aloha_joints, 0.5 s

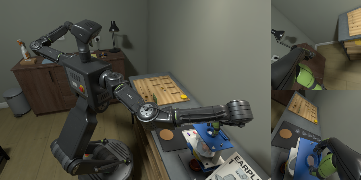R joints 91 109 -67 51 114 -105 -82, 157 -714 288, 2 -2 -100, 84 54 1, 42, tips 16 20 123, 24 78 125, 6 77 124, -10 41 64, -21 39 58. L joints 61 115 -35 112 109 -75 7, 312 482 386, 0 0 -100, -100 0 0, 96, tips 15 12 123, 21 -106 124, 4 -106 125, -13 -107 122, -28 -104 102. Torso joints 394. Base. Camera -415 -793 815, 61 57 -55, 67 -74 -3
[1.068, 2.010, -0.604, 1.948, 1.901, -1.302, 0.114, 1.00, 0.015, 0.012, 0.123, 0.021, -0.106, 0.124, 0.004, -0.106, 0.125, -0.013, -0.107, 0.122, -0.028, -0.104, 0.102, 1.581, 1.908, -1.176, 0.896, 1.986, -1.824, -1.437, 0.44, 0.016, 0.020, 0.123, 0.024, 0.078, 0.125, 0.006, 0.077, 0.124, -0.010, 0.041, 0.064, -0.021, 0.039, 0.058, 0.394, 0.000, 0.000, 0.000]

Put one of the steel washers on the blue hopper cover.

[1.068, 2.010, -0.604, 1.948, 1.901, -1.302, 0.113, 1.00, 0.015, 0.012, 0.123, 0.021, -0.106, 0.124, 0.004, -0.106, 0.125, -0.013, -0.107, 0.122, -0.028, -0.104, 0.102, 1.559, 1.894, -1.113, 0.880, 1.963, -1.855, -1.424, 0.56, 0.015, 0.012, 0.125, 0.023, 0.081, 0.126, 0.006, 0.081, 0.126, -0.010, 0.041, 0.066, -0.021, 0.039, 0.059, 0.394, 0.000, 0.000, 0.000]
